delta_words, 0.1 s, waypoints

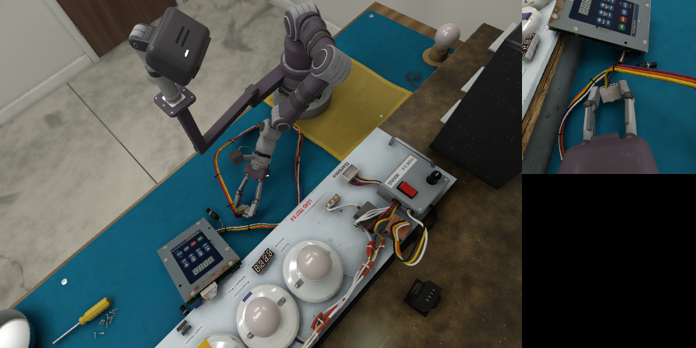R -117 674 259, -39 58 -71, -86 4 50, 31. Camera 1575, -10 89 45, 99 12 0

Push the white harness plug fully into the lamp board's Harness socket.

R right 1 down 6 away 3 ccw 1 tipleft 3 close 12
